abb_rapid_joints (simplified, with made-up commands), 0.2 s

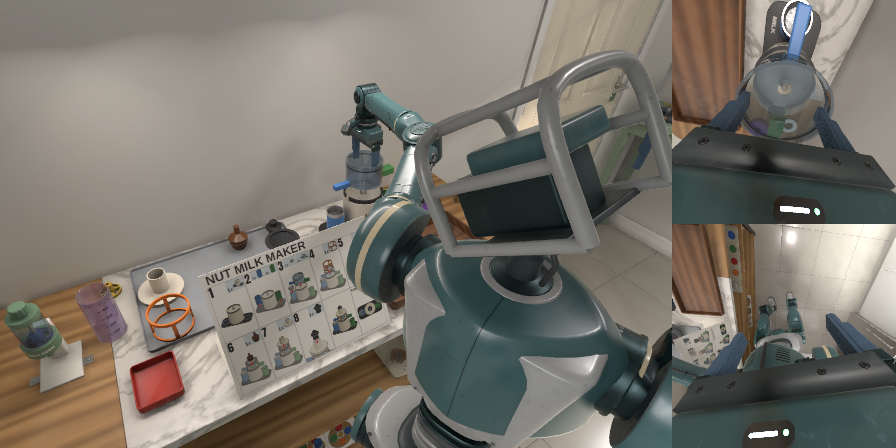R joints 160 24 -116 84 -30 106 -126, 333 -115 1419, 0 0 -100, 0 -100 0, 110. L joints 101 16 95 50 77 91 97, 478 600 1115, 1 -1 -100, 30 95 0, 89. Torso joints 483. Base. Camera -415 -67 1734, 59 52 -62, 66 -75 0
T_ROB_R: MoveAbsJ [160.1,24.0,-116.2,84.5,-29.6,105.9,-126.2], v10, fine, tool0;
T_ROB_R: g_MoveTo 110.0;
T_ROB_L: MoveAbsJ [101.4,16.3,94.9,50.3,77.2,90.8,96.5], v10, fine, tool0;
T_ROB_L: g_MoveTo 89.1;
Set_torso [482.8];
Set_base [0.0,0.0,0.0];

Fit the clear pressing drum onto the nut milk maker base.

T_ROB_R: MoveAbsJ [160.1,24.1,-116.2,84.5,-29.6,105.9,-126.2], v10, fine, tool0;
T_ROB_L: MoveAbsJ [101.0,16.1,95.2,50.7,77.5,90.3,96.3], v30, fine, tool0;
T_ROB_L: g_MoveTo 92.8;
Set_base [0.1,-0.1,0.0];
